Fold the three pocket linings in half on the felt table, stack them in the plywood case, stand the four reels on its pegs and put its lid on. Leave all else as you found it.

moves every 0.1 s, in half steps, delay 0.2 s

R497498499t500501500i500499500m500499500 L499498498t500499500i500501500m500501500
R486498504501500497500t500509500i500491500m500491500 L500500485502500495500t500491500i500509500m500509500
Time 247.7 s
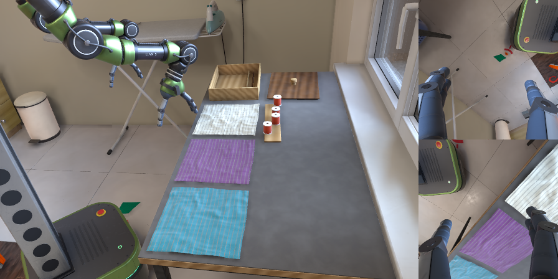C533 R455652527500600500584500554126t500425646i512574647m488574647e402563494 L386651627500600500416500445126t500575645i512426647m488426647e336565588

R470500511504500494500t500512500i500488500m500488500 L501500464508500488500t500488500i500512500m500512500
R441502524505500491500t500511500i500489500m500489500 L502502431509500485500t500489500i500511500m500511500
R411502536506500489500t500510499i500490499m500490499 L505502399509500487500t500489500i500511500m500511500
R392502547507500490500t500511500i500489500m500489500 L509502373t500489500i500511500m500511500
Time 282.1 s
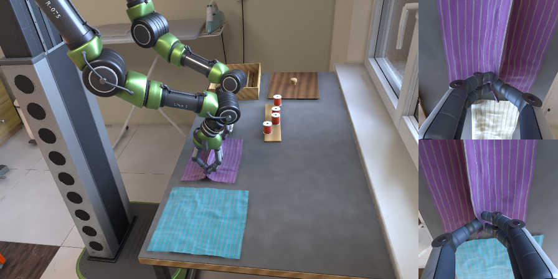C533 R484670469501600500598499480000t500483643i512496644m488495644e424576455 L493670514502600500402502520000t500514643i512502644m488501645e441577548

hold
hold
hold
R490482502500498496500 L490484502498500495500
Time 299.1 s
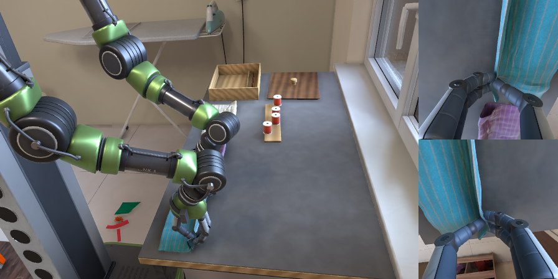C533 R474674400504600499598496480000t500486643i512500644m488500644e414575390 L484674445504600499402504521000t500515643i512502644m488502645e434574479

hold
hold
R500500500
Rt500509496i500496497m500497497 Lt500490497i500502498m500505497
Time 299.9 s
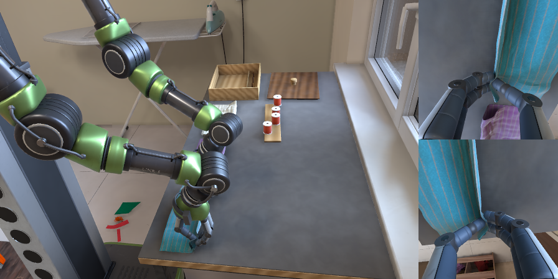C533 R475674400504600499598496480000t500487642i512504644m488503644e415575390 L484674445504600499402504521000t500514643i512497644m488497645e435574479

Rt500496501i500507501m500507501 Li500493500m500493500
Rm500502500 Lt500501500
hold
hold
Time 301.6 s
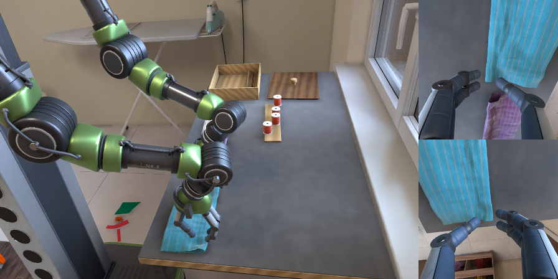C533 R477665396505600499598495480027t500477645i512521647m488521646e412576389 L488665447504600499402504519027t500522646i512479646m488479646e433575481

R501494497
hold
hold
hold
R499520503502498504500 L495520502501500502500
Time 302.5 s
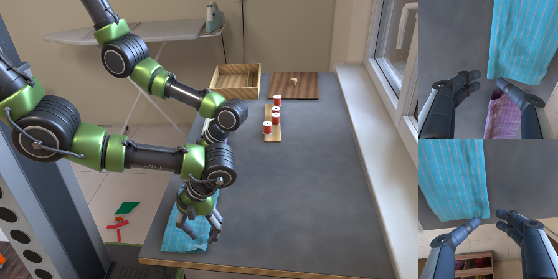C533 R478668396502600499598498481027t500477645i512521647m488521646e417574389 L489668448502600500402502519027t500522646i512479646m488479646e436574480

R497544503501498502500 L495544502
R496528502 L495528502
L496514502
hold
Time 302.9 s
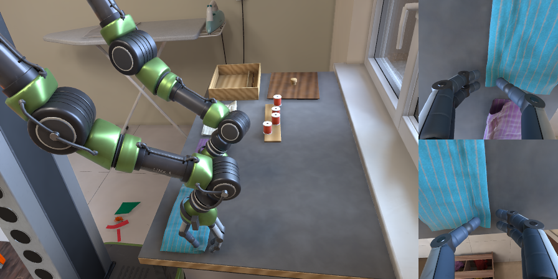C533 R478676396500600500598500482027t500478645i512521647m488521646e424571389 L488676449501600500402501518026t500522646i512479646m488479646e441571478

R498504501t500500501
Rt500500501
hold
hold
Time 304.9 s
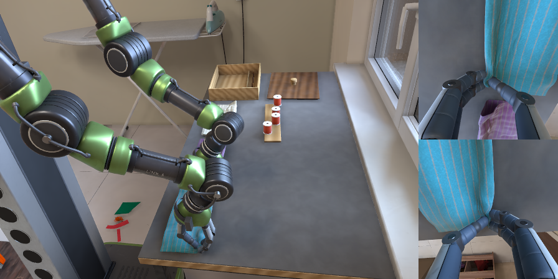C533 R475676397501600500598499482000t500491645i512510648m488505647e420573390 L485676449502600500402502518003t500510646i512490648m488489648e437573479

Rt500519491i500482492m500485492 Li500506499
Rt500520489i500480491m500483491 Lt500492497i500508496m500508496
Lt500485493i500514493m500514493
R494502501 L491504504t500479489i500519490m500518490
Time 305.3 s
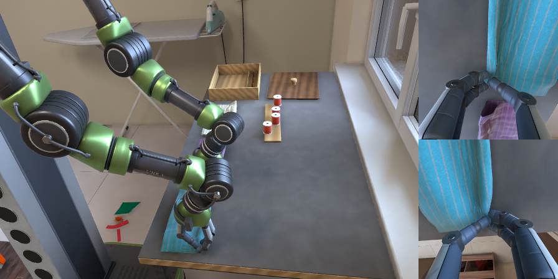C533 R474676397500600500598500482000t500494644i512508647m488505647e419573390 L485676449502600500402502518000t500510645i512493648m488495648e437573479

R487488501i500483492 L487488506
R481472502500500500500 L483472506i500518491
R477458504499502498500m500484492 L478458505
R477456504 L478456505m500516492
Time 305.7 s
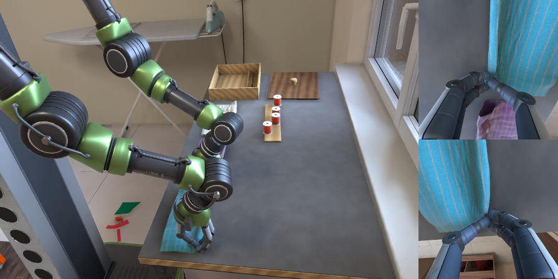C533 R473675397500600500598500482000t500494644i512507646m488504646e417574389 L483675450501600500402501518000t500508644i512495647m488496646e434574481

R484466503 L485468505
hold
L496494502
hold
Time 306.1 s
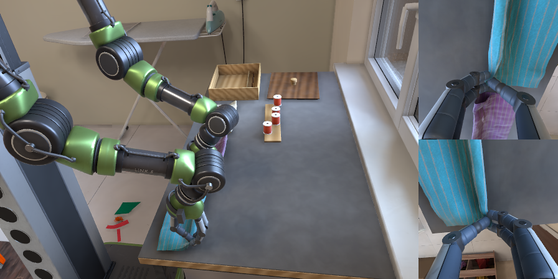C533 R471669398501600500598499481000t500494644i512506646m488504646e410576389 L480670450501600500402501518000t500508644i512495647m488496646e429576483

hold
hold
hold
R490486502498500496500 L492486501498500496500
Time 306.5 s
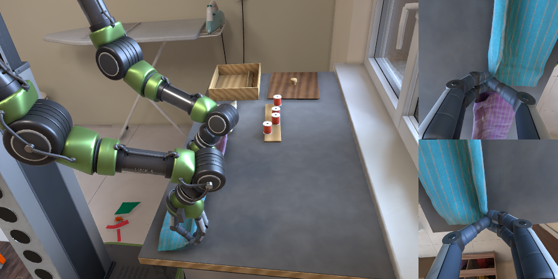C533 R471669398501600500598499481000t500494644i512506646m488504646e410576389 L481670450501600500402501518000t500508644i512495647m488496646e428576483

R482470504498498490500 L482470504496500491500
R459448507496498482500 L462446508494500483500
R436430513495498474500 L439428514493500475500
R410422519495498474500 L411420520495500474500
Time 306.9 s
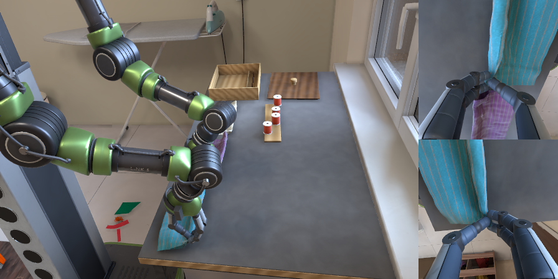C533 R469666398505600499598495482000t500494644i512506646m488504646e403578389 L479666450505600499402505518000t500508644i512495647m488496646e422578487

R391422525496496476500 L387422527496498476500
R379432528495496480500 L372430531495496480500
R373442529496496482500 L364440535496496482500
R373448529497496484500 L364448535497496484500
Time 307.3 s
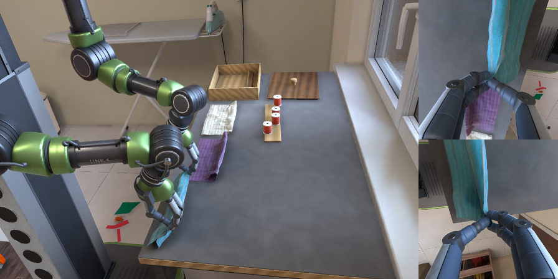C533 R454654401519598497597481484000t500494644i512506646m488504646e377580386 L463654453518598497403519517000t500508644i512495647m488496646e400580499

R376454527498496486500 L372454531498496486500
R399462524499496487500 L394464528497496488500
R426474516 L424474521
R458484508500498496500 L456484513498498495500
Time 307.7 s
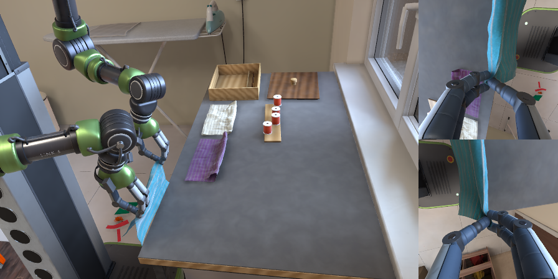C533 R435646405527596496595472486000t500494644i512506646m488504646e356575378 L443646458527596496405527515000t500508644i512495647m488496646e384575517

hold
R494498501
hold
hold
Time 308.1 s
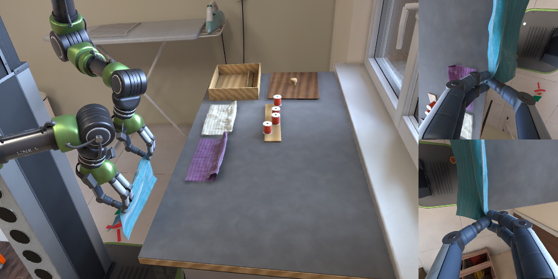C533 R430644406529596496595470487000t500494644i512506646m488504646e351573374 L438644459529596496405530514000t500508644i512495647m488496646e382573523

hold
hold
L498502501
hold
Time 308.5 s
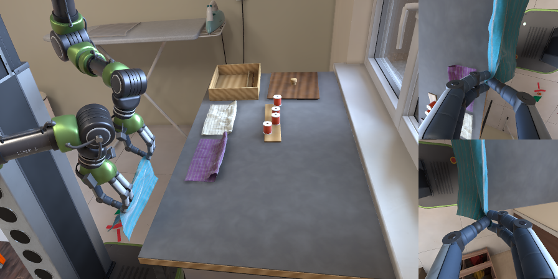C533 R430644406529596496595471487000t500494644i512506646m488504646e351573374 L438644459529596495405530514000t500508644i512495647m488496646e382573523

hold
hold
hold
hold
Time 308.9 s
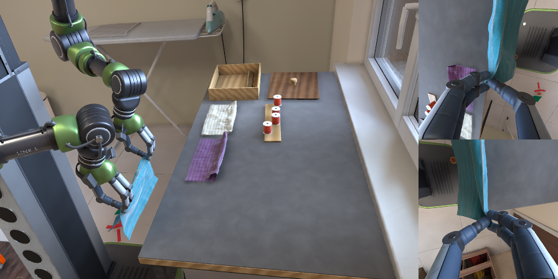C533 R430644406529596496595471487000t500494644i512506646m488504646e351573374 L438644459529596495405529514000t500508644i512495647m488496646e382573523

B500503500
B500508500
L500500500 B500514500
B500519500
B500524500
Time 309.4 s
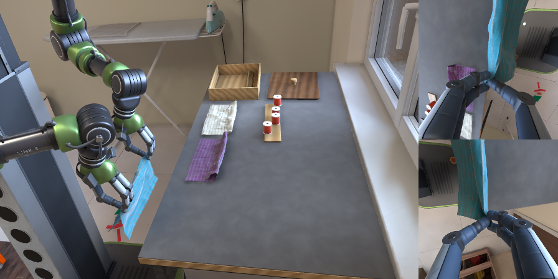C533 R430645407529596496595471487000t500494644i512506646m488504646e352573377 L438644461529596496405529514000t500508644i512495647m488496646e382573526

B500529500
B500534500
B501539500
B501543500
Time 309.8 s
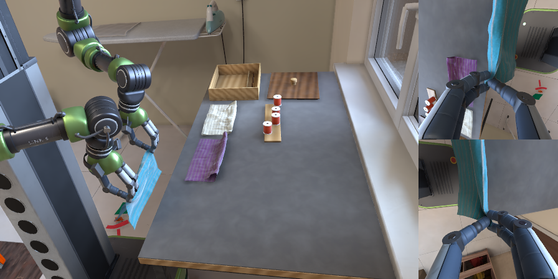C533 R432644419529596496595471487000t500494644i512506646m488504646e354573389 L440644472529596496405529514000t500508644i512495647m488496646e385573538

B500547500
B500551500
B500555500
B501559499
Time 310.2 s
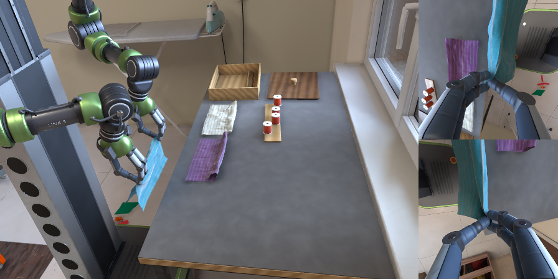C533 R436645437529596496595471487000t500494644i512506646m488504646e358573408 L444644490529596496405529514000t500508644i512495647m488496646e389573557

B501562499
B500565500
B500567500
B500569500
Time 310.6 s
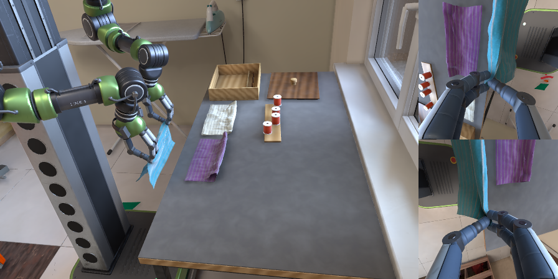C533 R441644462529596496595471487000t500494644i512506646m488504646e364573434 L449644515529596496405530514000t500508644i512495647m488496646e394573583

B501570500
B500571500
B501572500
B500573500
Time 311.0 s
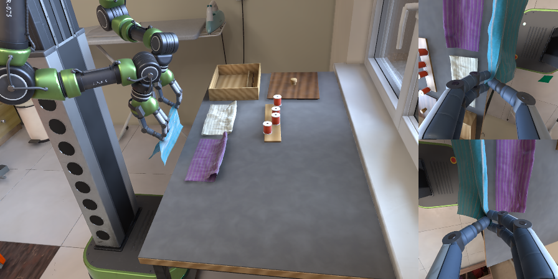C533 R447644492529596496595471487000t500494644i512506646m488504646e370573464 L455644545529596495405530514000t500508644i512495647m488496646e400573612

B501574500
B500573500
B501572500
B500571499
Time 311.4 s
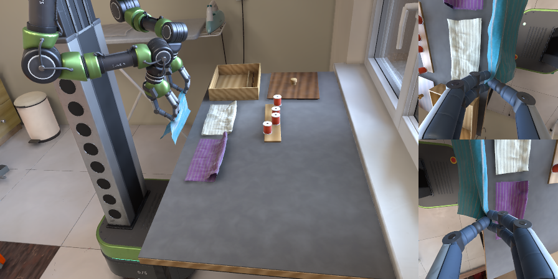C533 R454644522529596496595471487000t500494644i512506646m488504646e376573495 L462644575529596495405529514000t500508644i512495647m488496646e407573643

B501570499
B500568500
B500565500
B500563500
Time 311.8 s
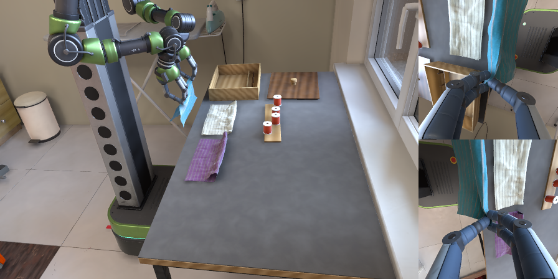C533 R460644552529596496595471487000t500494644i512506646m488504646e382573524 L468644605529596495405529514000t500508644i512495647m488496646e413573673

B501560500
B501557500
B500553500
B500549500
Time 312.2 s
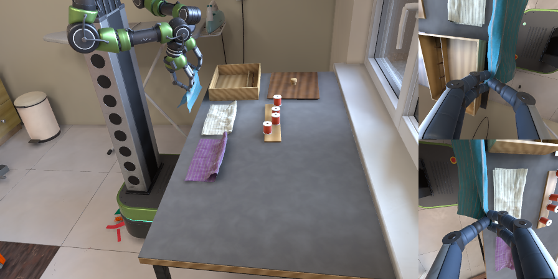C533 R466644579529596496595471487000t500494644i512506646m488504646e388573550 L474644632529596495405530514000t500508644i512495647m488496646e419573698

B500545500
B501540500
B500536500
B500531500
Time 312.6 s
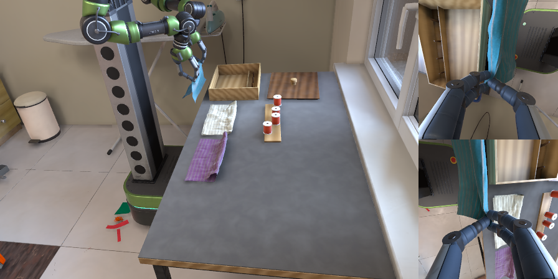C533 R470644599529596496595471487000t500494644i512506646m488504646e392573569 L478645652529596495405529514000t500508644i512495647m488496646e423573718

B500526500
B500521500
B500516500
B500510500
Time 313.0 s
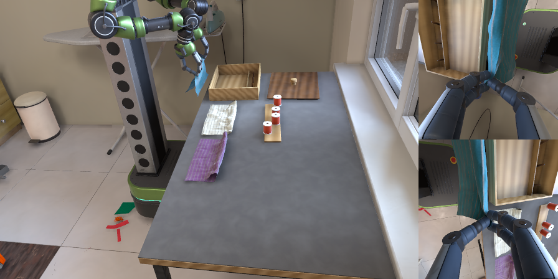C533 R472644611529596496595471487000t500494644i512506646m488504646e394573580 L481645664529596495405529514000t500508644i512495647m488496646e425573729

B500505500
hold
hold
hold
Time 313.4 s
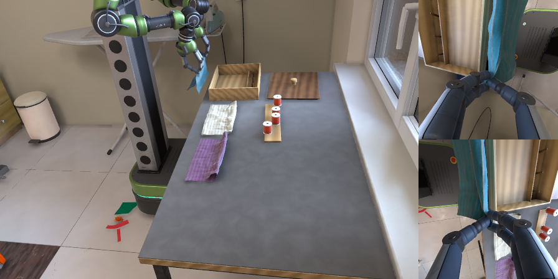C533 R473644615529596496595471487000t500494644i512506646m488504646e394573583 L481645668529596495405529514000t500508644i512495647m488496646e426573732

hold
hold
R513502501 L513504501
R530508499501502502500 L532508499501502502500
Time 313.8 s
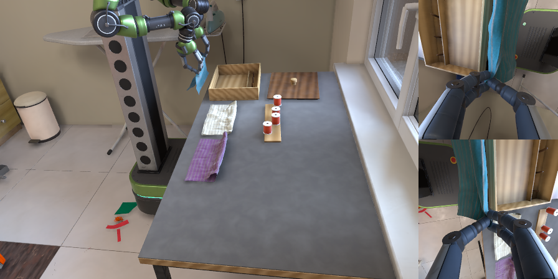C533 R473644615529596496595471487000t500494644i512506646m488504646e394573583 L481644668529596495405529514000t500508644i512495647m488496646e425573732

R558516498500502504500 L562516496502502504500
R580526497501504506500 L588524496501502506500
R597534496501504508500 L602534493501502508500
R599542495502504510500 L604542493503502512500
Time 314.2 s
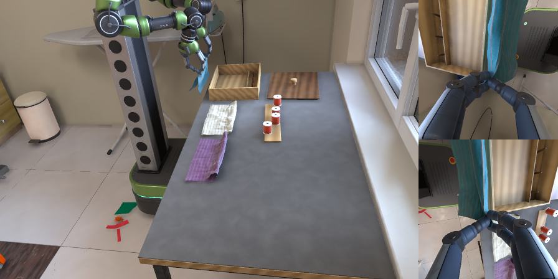C533 R478646615528596496595472486000t500494644i512506646m488504646e401576587 L487646668528596495405528515000t500508644i512495647m488496646e427575725

R594552490502502514500 L598552489504502514500
R587558489503502516500 L589558488505502515500
R581562485502500519500 L584564486504500518500
R577564485504500518500 L578564487504500518500
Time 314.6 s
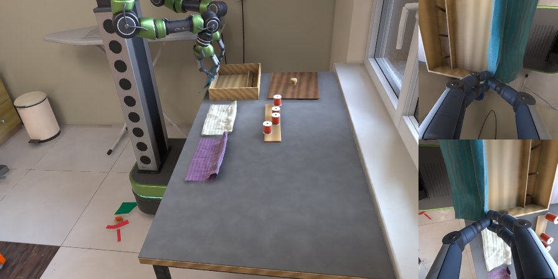C533 R494653614522598496596478484000t500494644i512506646m488504646e418579594 L503653666521598496404522516000t500508644i512495647m488496646e439579711

R569560487503500516500 L569560487503500516500
R560554488502500514500 L559552489504500514500
R551546490503500512500 L551546490503500512500
R544542491502500510500 L544542491502500510500
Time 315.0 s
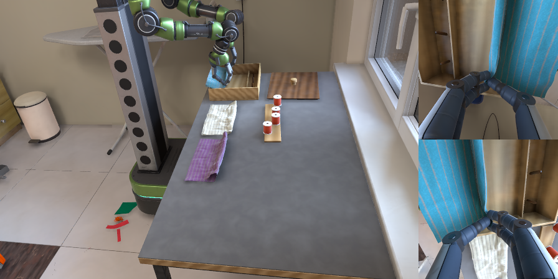C533 R506664612512599498598488483000t500495644i512506646m488504646e437579598 L515664665512599498402512517000t500508644i512495647m488496646e455580701

R538536492 L538538492
R532532492500500504500 L532532492501500506500
R520520495 L520520495
R510510498
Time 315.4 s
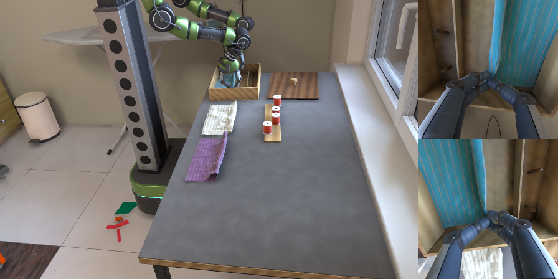C533 R513670611506600499598494483000t500495644i512506646m488504646e450577599 L522671663506600499402506517000t500508644i512495647m488496646e467578696

L503502501
R500500500500500500500
hold
hold
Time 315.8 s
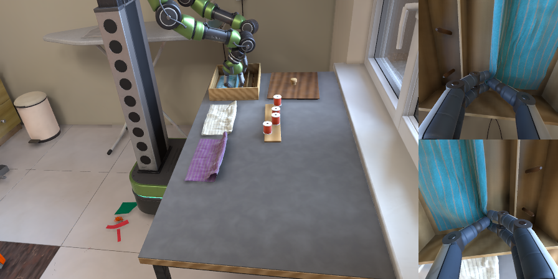C533 R515673611505600499598494483000t500495644i512506646m488504646e453576599 L524673663505600499402505517000t500508644i512495647m488496646e469577695

hold
Rm500485492 L500500500t500482491i500516492
Rt500510494i500491495m500493495 Lt500489494i500509495m500508495
Rt500495500i500504499m500506499 Lt500503499i500495499m500494499
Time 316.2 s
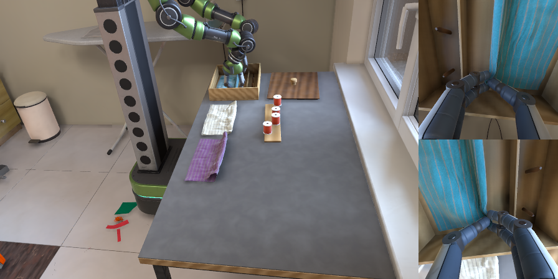C533 R515673611505600499598495483000t500495644i512506646m488504646e453576599 L524673663505600499402505517000t500508644i512495647m488496646e469577695

Rt500485502i500513500m500515500 Lt500513501i500485500m500484500
Rt500482503i500515501m500518501 Lt500516502i500483500m500483500
Rt500485502 Lt500514502m500486501
Rt500494501i500506501m500507501 Lt500506501i500494501m500493501
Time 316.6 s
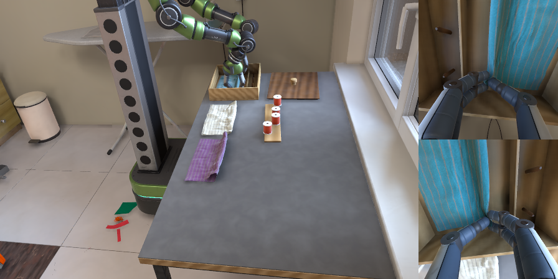C533 R515673611505600499598495483007t500487644i512512646m488511646e453576599 L524673663505600499402505517008t500514644i512488646m488488646e470577695

Rt500499500i500502500m500502500 Lt500501500i500498500m500498500
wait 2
L497498499
R498496501 L497496499
L498494501
R498492501 L498492501
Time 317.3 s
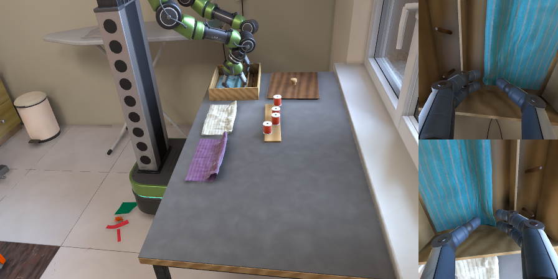C533 R515673611505600499598495483026t500478646i512521647m488521646e453576599 L524673663505600499402505517027t500522645i512479646m488479646e469577695

R500488500 L498488501
R499480498 L498482501501500497500
R499472498500500496500 L500474500499500494500
R501458497499500492500 L502458499498502490500
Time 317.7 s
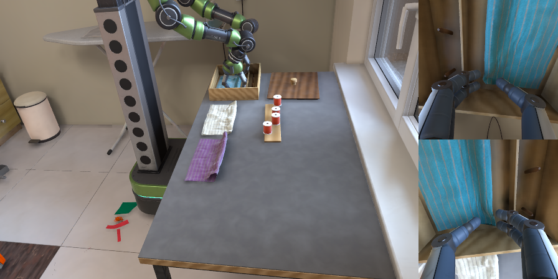C533 R515671611505600499598495483026t500478646i512521647m488521646e452576599 L524671663505600499402505517027t500522645i512479646m488479646e469577695

R503444497499502487500 L505444498497502488500
R506432495498504486500 L514432496497504484500
R509428496497506484500 L521426493496504482500
R511436495495506485500 L522436495497506484500
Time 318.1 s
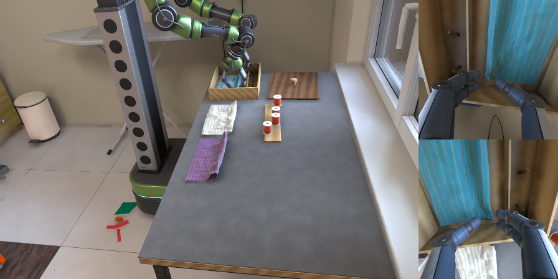C533 R516665610510600499598490483026t500478646i512521647m488521646e446578598 L525665663510599498402510517027t500522645i512479646m488479646e463579697

R510452498497504488500 L517452494499504487500
R505472498 L510472498
R502486499
L502494499
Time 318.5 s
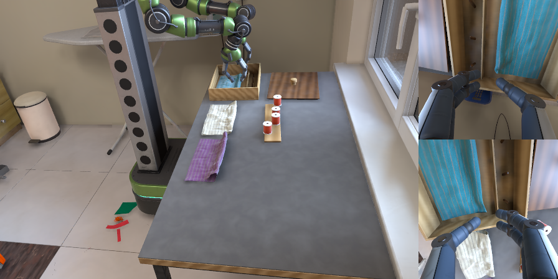C533 R518655610517598497596482480026t500478646i512521647m488521646e441579598 L529655662518598496404518520027t500522645i512479646m488479646e460579699

R498496501499500498500
R498498501
hold
hold
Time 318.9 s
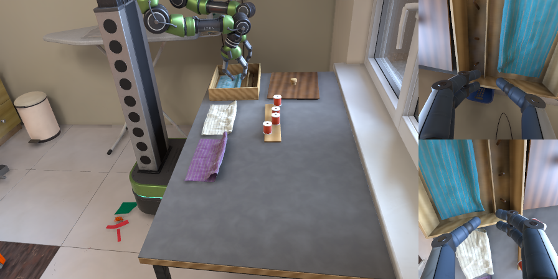C533 R518654610518598496596481480026t500478646i512521647m488521646e441579598 L529654662519598497404519520027t500522645i512479646m488479646e460579699

L498498501
B500498500
B500493500
B500486500
B500479500
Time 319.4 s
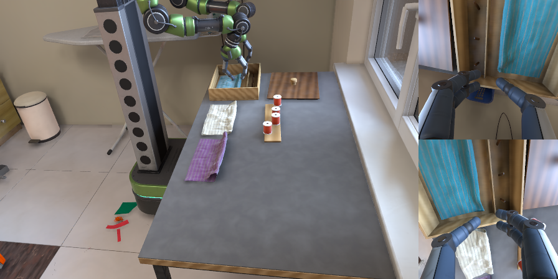C533 R518654609519598496596481480026t500478646i512521647m488521646e440579597 L529654662519598497404519520027t500522645i512479646m488479646e460579698

B500471500
B500464500
B500458499
B500453499
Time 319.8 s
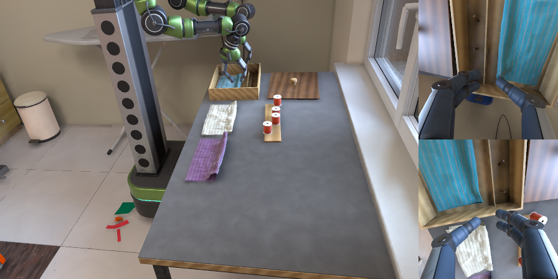C533 R516654600519598496596481480026t500478646i512521647m488521646e438579585 L527654652519598496404519520027t500522645i512479646m488479646e458579686

B500447500
B499443500
B499439499
B500435499
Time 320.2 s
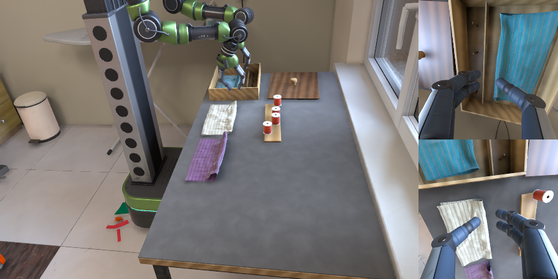C533 R512654579519598496596481480026t500478646i512521647m488521646e433579564 L523654631519598496404519520027t500522645i512479646m488479646e453579665

B500432500
B500430500
B500429499
B500428499
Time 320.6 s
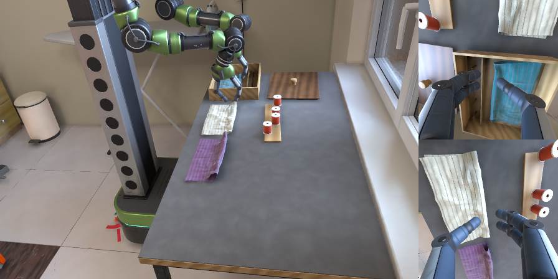C533 R506654551519598496596481480026t500478646i512521647m488521646e427579535 L517654603519598497404519520027t500522645i512479646m488479646e447579636

B499429500
B499430500
B500433499
B500435499
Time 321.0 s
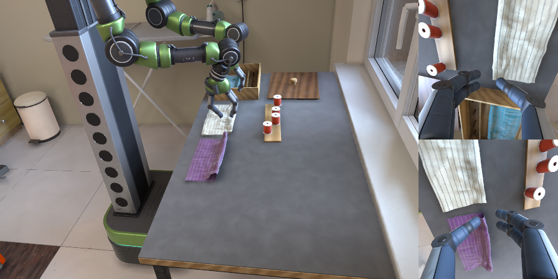C533 R499654520519598496596481480026t500478646i512521647m488521646e421579505 L511654573519598497404519520027t500522645i512479646m488479646e441579606

B500438500
B500442500
B500448499
B500453499
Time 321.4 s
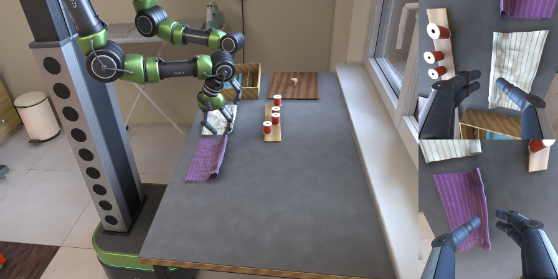C533 R493654493519598496596481480026t500478646i512521647m488521646e415579479 L505654545519598497404519520027t500522645i512479646m488479646e436579580

B500458500
B500464500
B499472500
B499479500
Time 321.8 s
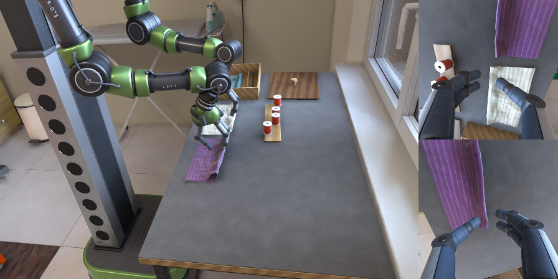C533 R489654474519598496596481480026t500478646i512521647m488521646e411579461 L501654526519598497404519520027t500522645i512479646m488479646e432579562

B500486500
B500493500
hold
hold
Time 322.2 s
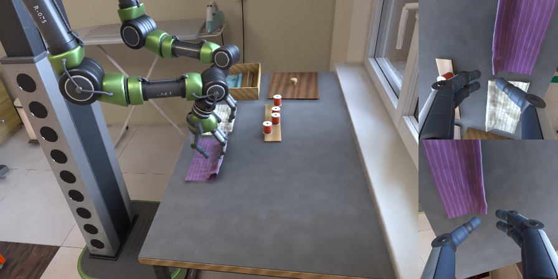C533 R487654466519598496596481480026t500478646i512521647m488521646e410579455 L499654518519598497404519521027t500522645i512479646m488479646e430579556

hold
hold
hold
R501516497501500508500t500499500i500502500m500501500 L497514497501498508500t500502500i500498500m500498500
